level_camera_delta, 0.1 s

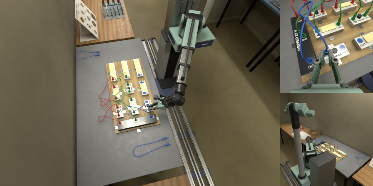R 83 1014 491, -70 70 10, 13 0 99, 12. Base. Camera 1096, 0 86 52, 100 0 0

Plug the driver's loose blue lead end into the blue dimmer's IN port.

R500507500500500500488 B500500500
